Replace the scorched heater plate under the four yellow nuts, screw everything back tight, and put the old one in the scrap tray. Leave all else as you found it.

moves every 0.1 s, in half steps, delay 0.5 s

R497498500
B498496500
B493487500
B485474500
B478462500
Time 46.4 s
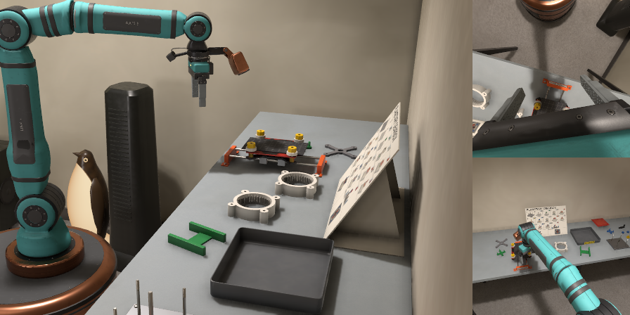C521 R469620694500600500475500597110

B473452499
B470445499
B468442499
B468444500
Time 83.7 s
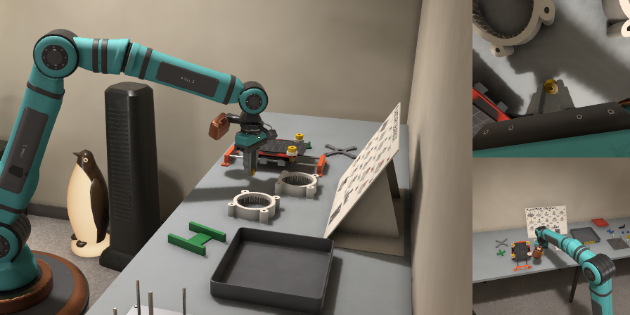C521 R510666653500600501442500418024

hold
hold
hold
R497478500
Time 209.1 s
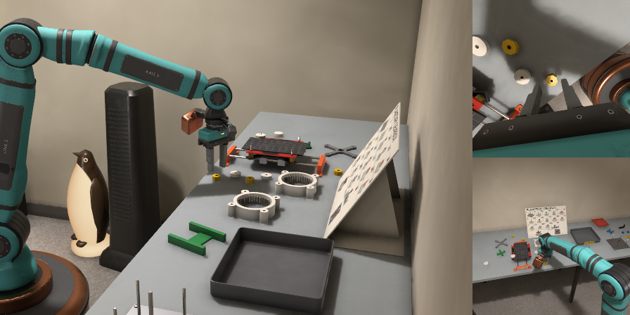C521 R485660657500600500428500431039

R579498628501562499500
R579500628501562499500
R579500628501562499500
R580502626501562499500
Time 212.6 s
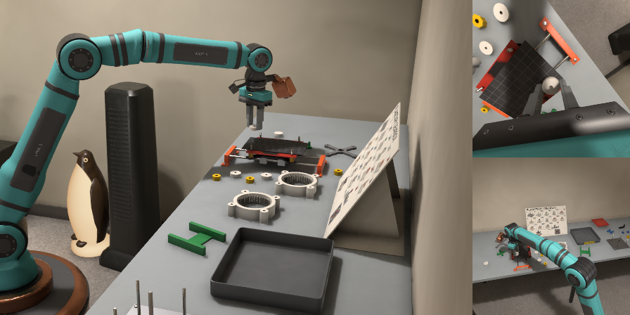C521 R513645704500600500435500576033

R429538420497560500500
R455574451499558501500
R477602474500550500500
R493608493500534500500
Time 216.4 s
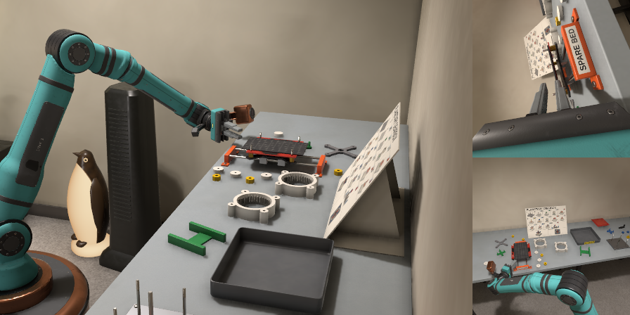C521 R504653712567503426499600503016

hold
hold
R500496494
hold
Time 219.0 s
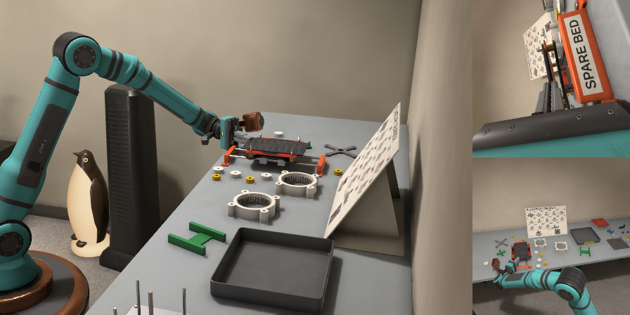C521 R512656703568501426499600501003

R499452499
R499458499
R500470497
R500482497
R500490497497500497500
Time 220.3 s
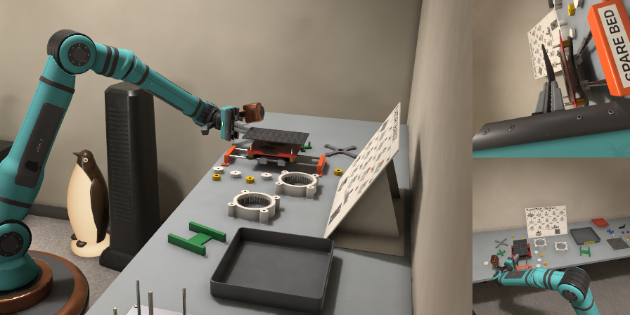C521 R512647703568500426500600500003

R434498639
R433498637
R436504631
R449532605
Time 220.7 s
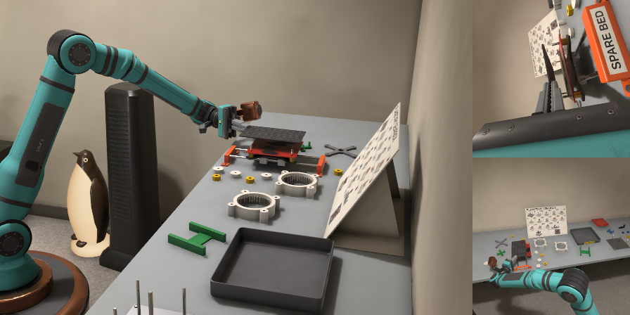C521 R509646710567500426499600500003

R464562573
R482592538
R492602515
R497592503
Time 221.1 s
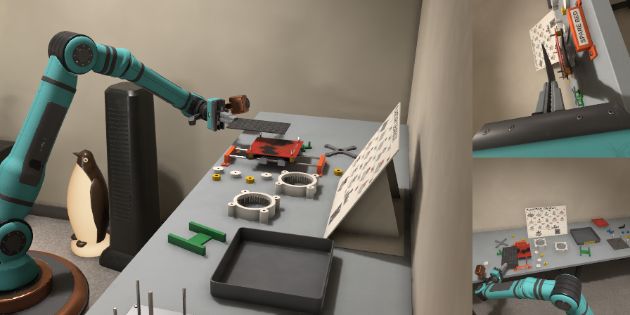C521 R498646733567500426500600500003

R497570497
R498544496
R498524496
hold
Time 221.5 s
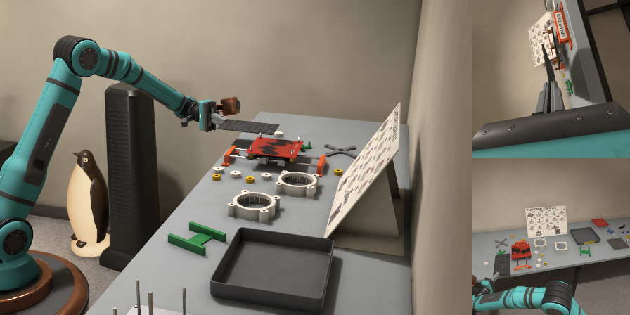C521 R491655748567500426500600500003

R499502499501500501512
R499498499501500501500
hold
hold
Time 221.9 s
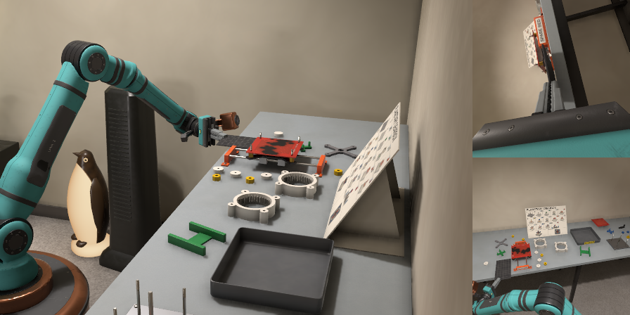C521 R490669748568500426500600500003

hold
hold
R490496508
R480496519
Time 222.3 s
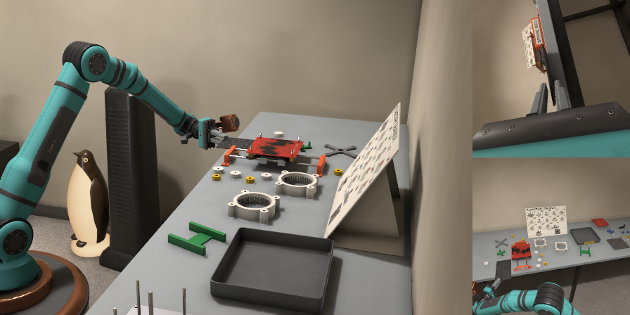C521 R490671748568501426499600500015

R464494537
R456490546
R460470542
R472446526500502500500
R499420489500506500500
R524406452503510500497
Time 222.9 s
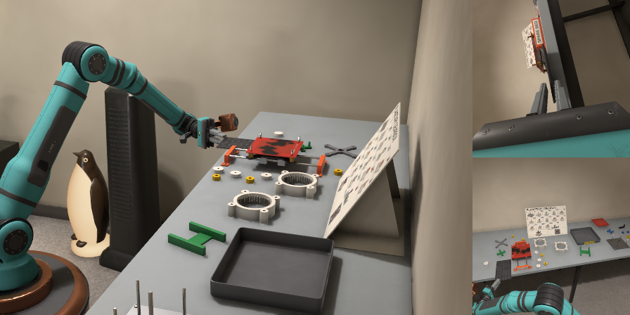C521 R489671750568501426499600500015

R554416414503514500500
R572438387503514500500
R584464374501516501500
R588478367501516501500
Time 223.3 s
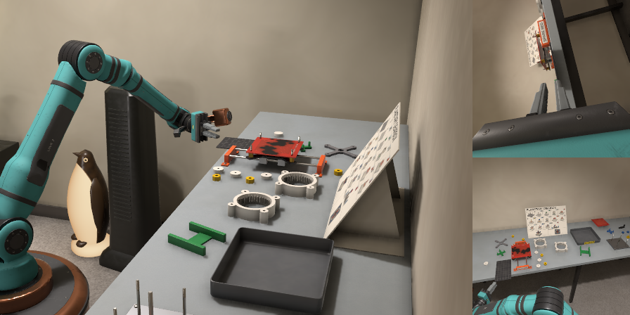C521 R483666757567501426499600500015

R588488367501516501500
R584498374501514501500
R568512395500510500500
R551526419500506500500
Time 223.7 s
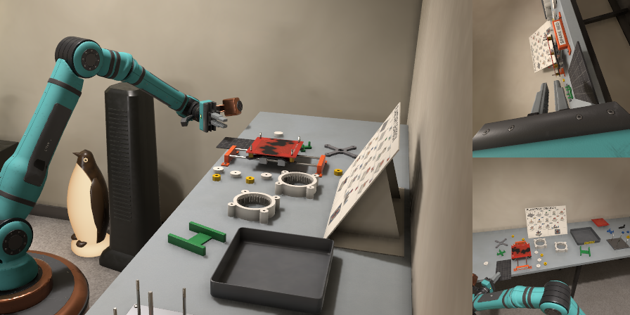C521 R492653743561502421499600502012

R533528446
R519518464
R509506478
hold
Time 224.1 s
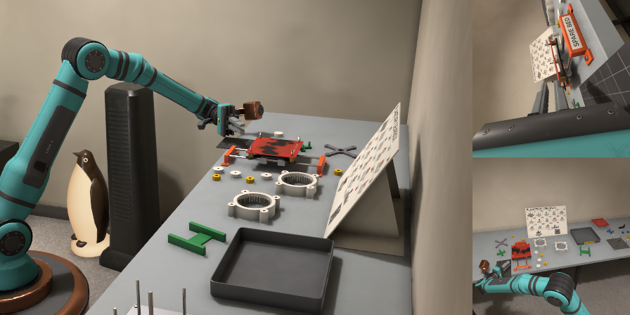C521 R507651721554503416498600503012

hold
hold
hold
hold
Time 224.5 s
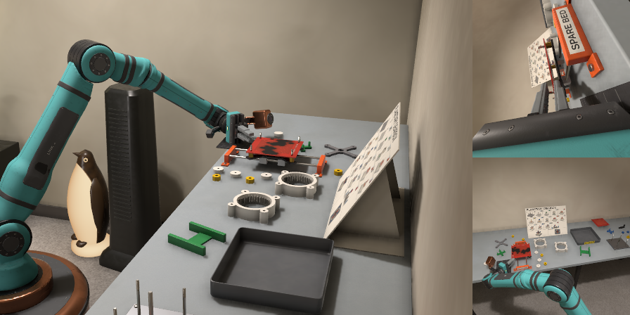C521 R513656712552503415498600503012

hold
R500496500
hold
hold
R499498499
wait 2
R501496493
R505496486
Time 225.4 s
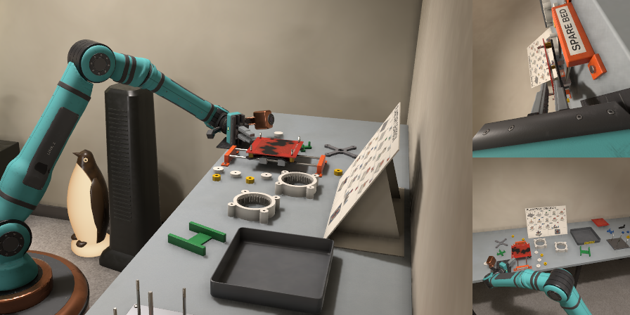C521 R513656711552503415498600503012

R511496475
R517498467
R518498465
R517498467
R511496475
R508498483
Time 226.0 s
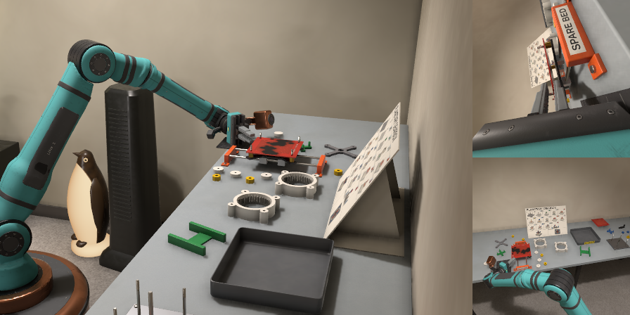C521 R513656711552503415498600503012

hold
R501498496
hold
R499496499500500500488
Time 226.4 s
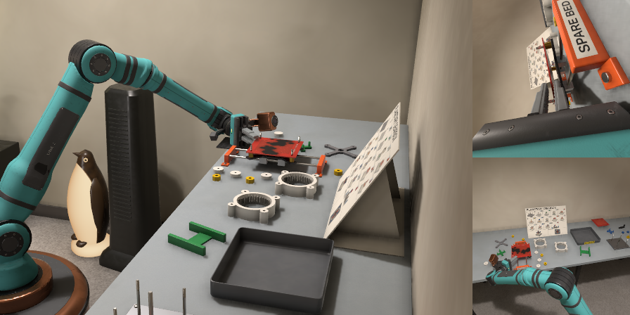C521 R516656706552503415498600503012

hold
hold
hold
R500496497
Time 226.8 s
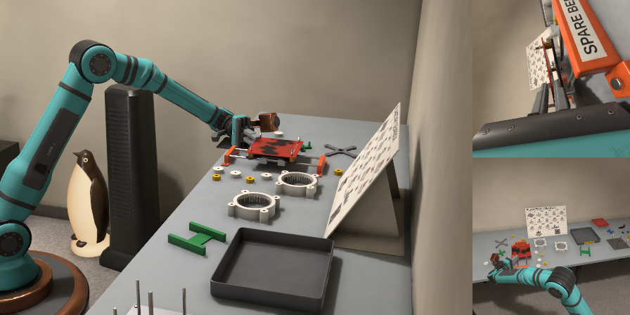C521 R518656704552503415498600503012

R500490497
R500482497
R497472497
R497464497
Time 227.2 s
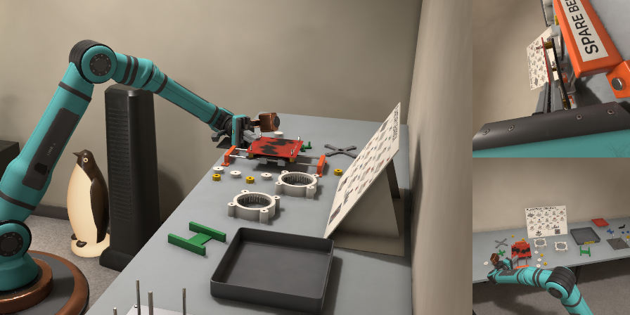C521 R518656704552502415499600502003

R497460497
R499462499
R499468499
R499478499
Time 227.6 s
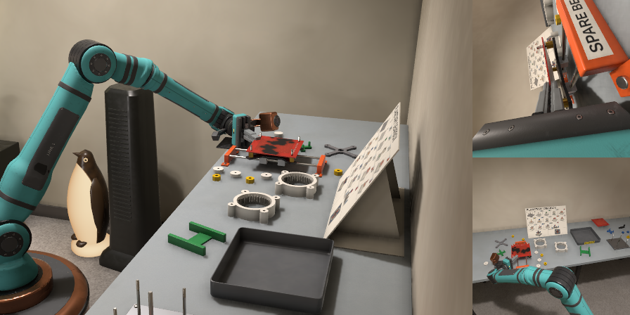C521 R518655704552504415498600503003

hold
hold
hold
R499476477
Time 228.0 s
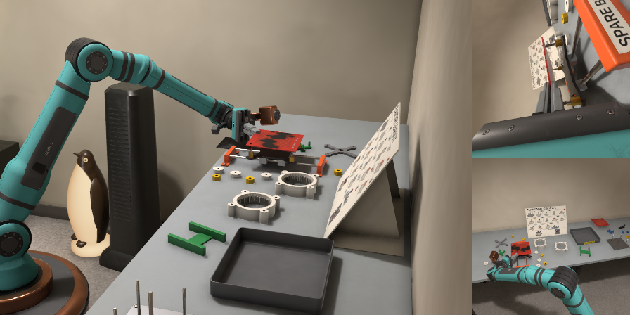C521 R518649704552504415498600503003

R498456455500500503500
R496426421500500506500
R496414397502500510500
R496424373503500511500
R495448356503500511500
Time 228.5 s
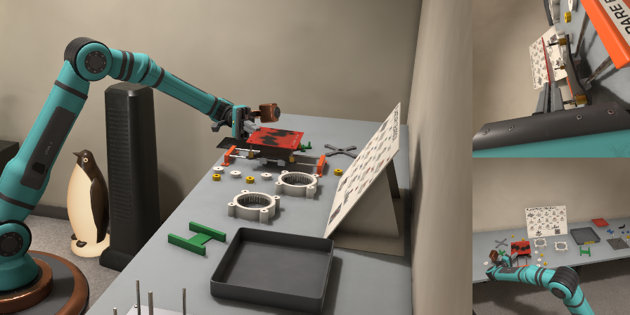C521 R518647704552504415498600503003

R495476342502500513500
R494490336502500513500
R493498335502500513500
R493498335503500511500
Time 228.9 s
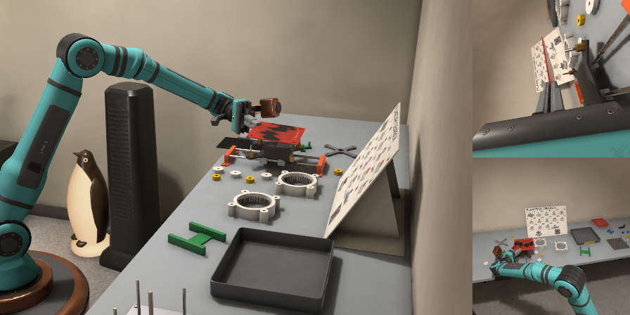C521 R517638693552506415494600503003

R494498336503500511500
R494498336502500513500
R493498335502500513500
R493500335501500511500
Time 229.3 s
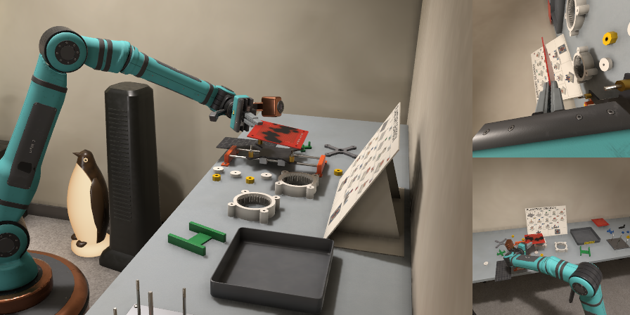C521 R517632668552512415486599505003

R493498335502500510500
R494500336501500511500
R494498336502500513500
R493498335502500513500
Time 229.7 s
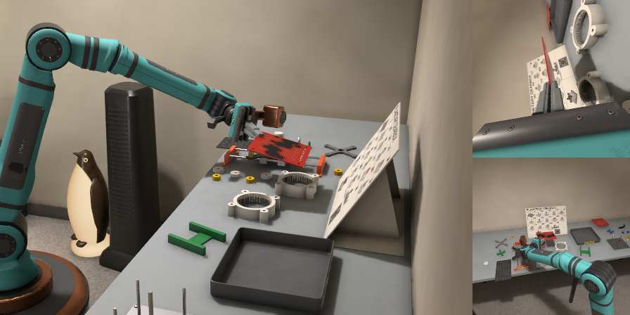C521 R517632640551518415479597508003

R493498335503500511500
R494498336503500511500
R494500336502500513500
R494498336502500513500
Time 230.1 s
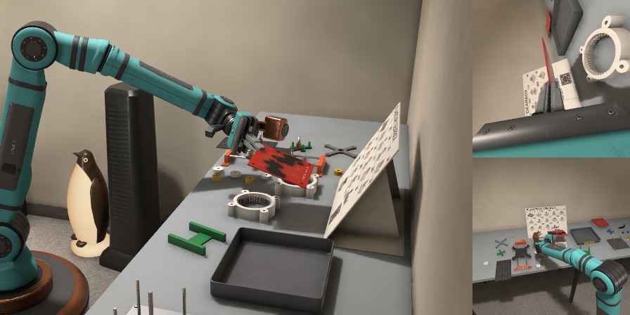C521 R516633612549522416472596509003

R494498336501500511500
R493498338501500511500
R495502339501500511500
R494504346501500511500
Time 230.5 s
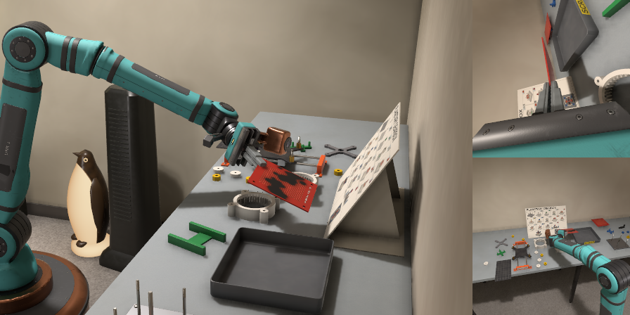C521 R515633584548528417464593511003

R495512371502500510500
R497518405500500508500
R496514448
hold
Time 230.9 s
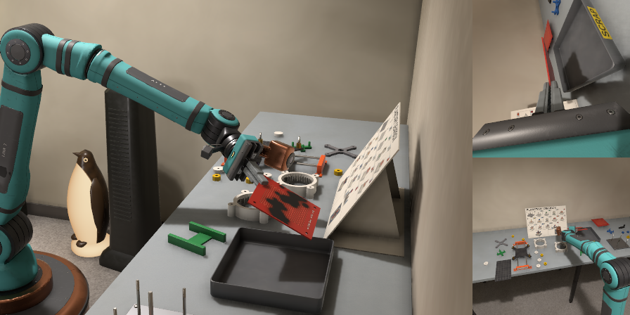C521 R515634556546533417457590512003

hold
R499496501
hold
hold
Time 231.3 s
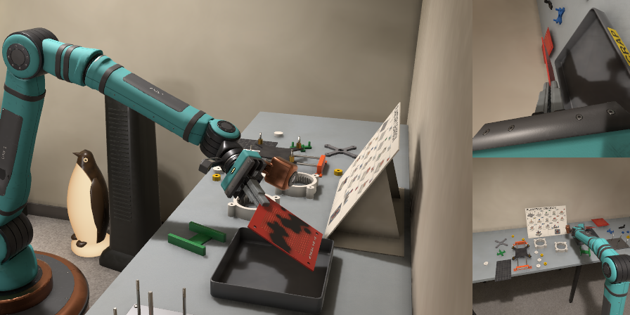C521 R514636533543537418451586514003

hold
R497494503
hold
hold
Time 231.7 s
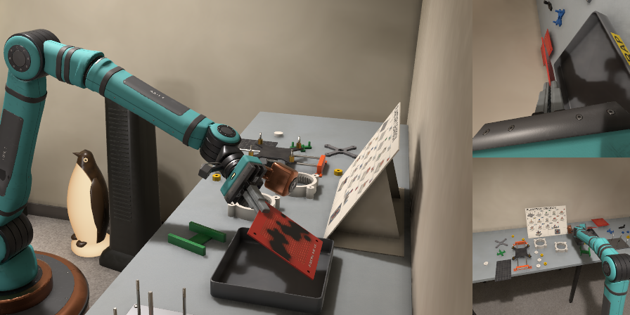C521 R514638530543538418450586513003

R500506503
R504518501
R511538499
R515550498
R514552499
R511546499
R506532500
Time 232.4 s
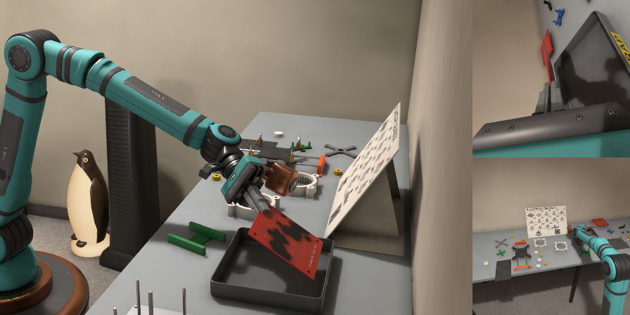C521 R514638530543538418450586513003

R501518501
hold
R499500501500500500518
hold
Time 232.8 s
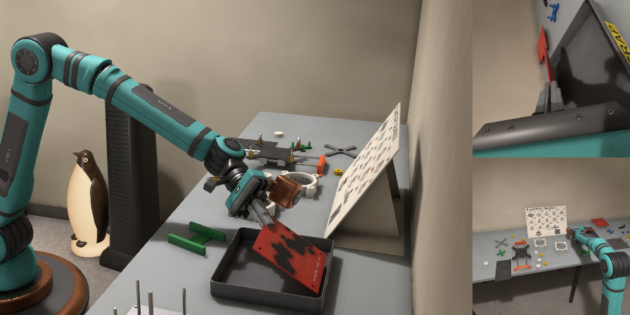C521 R517647530543538418450586513003

hold
hold
R499498501501500499500
R497500503506500497500
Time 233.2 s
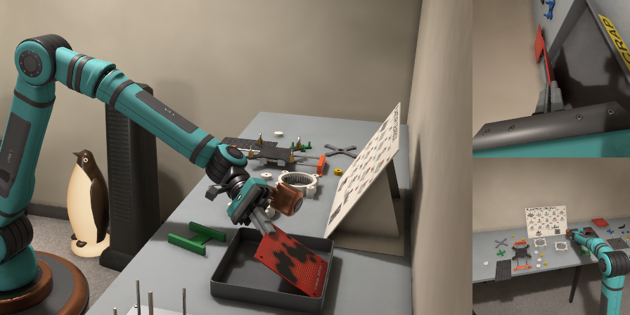C521 R518651530543538418450586513003

R497502503511498494500
R496506504519496491500
R496510504526492486500
R496514504532492483500
R495514506535492483500
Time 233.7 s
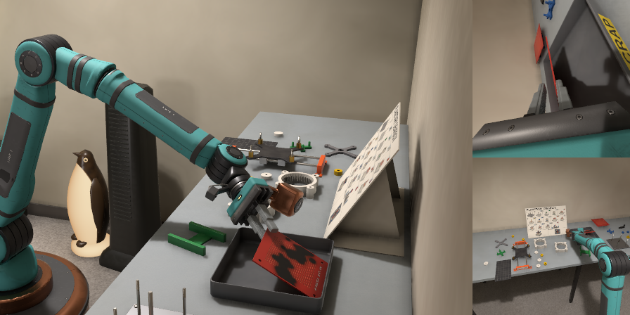C521 R518651529543538418450586514021

R495514506533492484500
R495514506532490488500
R495520509528486496500
R492522509526482504500
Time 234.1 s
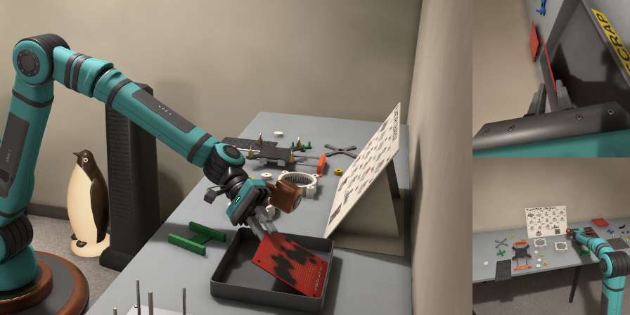C521 R517653530546543423454586521021

R492520509519480509500
R492516509515482511500
R493514507509484511500
R492514506509486511500
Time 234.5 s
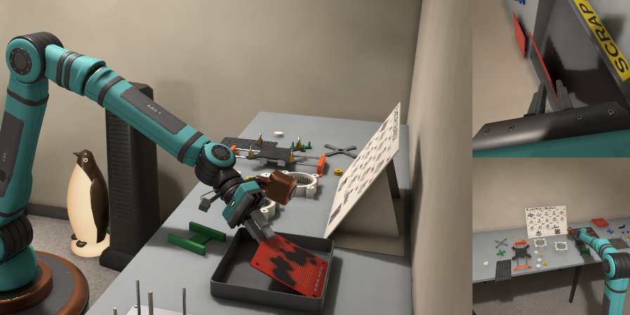C521 R517656531554553434460585535021

R489520509511484515500
R485524511514482518500
R485522514514482515500
R484516512509486511500
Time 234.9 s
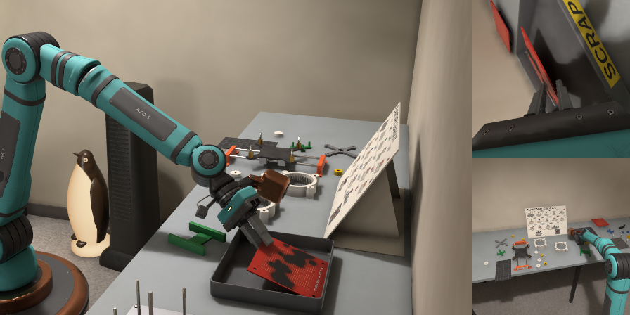C521 R516660532558562448454578541021

R484506512
R484498512
R482486514501500501500
R479474514
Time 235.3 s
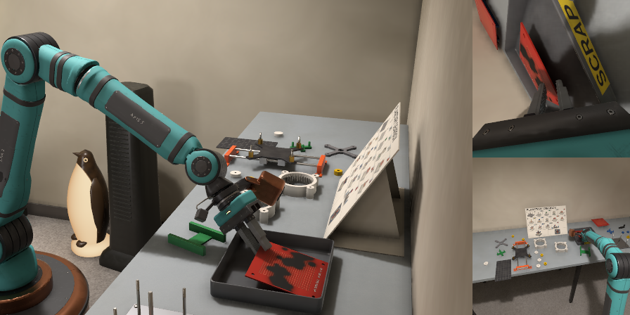C521 R515663533557570457444572541021

R477464514
R477458514
R479460514
R484468512
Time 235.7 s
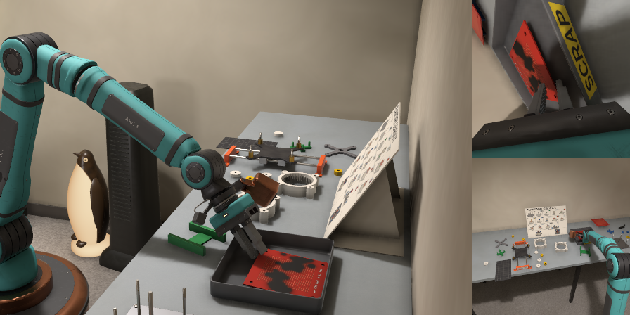C521 R512666535556574463438567540021

R490478508
R494490503
hold
hold
